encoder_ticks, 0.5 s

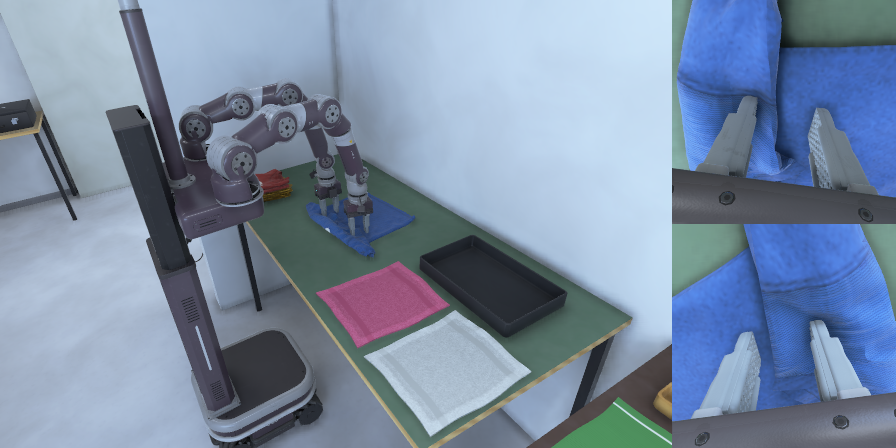R joints -10 70 9 82 0 19 -66, 485 -112 799, -1 0 -100, -97 24 1, 42. L joints -16 73 2 90 -1 15 -75, 468 77 801, 1 0 -100, 100 -3 1, 44. Torso joints 798. Base. Camera -191 -1239 1629, 39 76 -52, 86 -50 -7
1930,2847,2154,2977,2043,2267,1302,42,1870,2875,2066,3076,2034,2214,1199,44,798,0,0,2048

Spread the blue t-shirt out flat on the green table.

1930,2854,2155,2973,2043,2265,1302,42,1870,2875,2066,3076,2034,2214,1199,44,798,0,0,2048
